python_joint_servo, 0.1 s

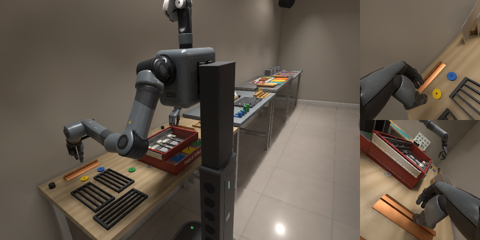R joints 9 47 -11 71 92 -84 -100, 443 -394 74, 0 10 -100, 1 100 10, 25, tips 17 26 124, 25 68 124, 6 68 124, -13 41 67. L joints -12 36 -1 110 40 -55 -7, 496 375 153, 5 -1 -100, -97 25 -5, 25, tips 16 -26 123, 25 -68 125, 6 -68 124, -13 -40 67. Torso joints 875. Base. Camera -480 817 656, 55 -76 -33, -82 -57 -6
right.servo_j([0.163, 0.820, -0.188, 1.246, 1.605, -1.467, -1.750])
right.gripper.move(0.025)
right.move_thumb(0.017, 0.026, 0.124)
right.move_index(0.025, 0.068, 0.124)
right.move_middle(0.006, 0.068, 0.124)
right.move_ring(-0.013, 0.041, 0.067)
left.servo_j([-0.205, 0.635, -0.014, 1.916, 0.705, -0.954, -0.126])
left.gripper.move(0.025)
left.move_thumb(0.016, -0.026, 0.123)
left.move_index(0.025, -0.068, 0.125)
left.move_middle(0.006, -0.068, 0.124)
left.move_ring(-0.013, -0.040, 0.067)
torso.move(0.875)
base.move(0.000, 0.000, 0.000)

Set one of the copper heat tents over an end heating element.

right.servo_j([0.159, 0.821, -0.186, 1.249, 1.605, -1.465, -1.747])
right.gripper.move(0.024)
right.move_index(0.026, 0.068, 0.124)
left.servo_j([-0.065, 0.533, -0.086, 1.773, 0.528, -0.917, -0.013])
left.move_index(0.026, -0.068, 0.124)
left.move_middle(0.006, -0.067, 0.124)
